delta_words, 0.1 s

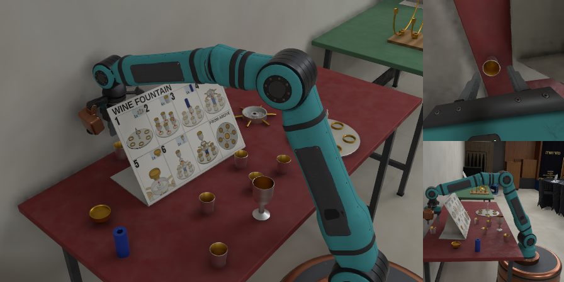R -299 811 1239, 0 100 0, 76 0 -65, 60. Camera 899, 0 56 83, 100 1 0

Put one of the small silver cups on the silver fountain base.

R left 1 down 3 away 1
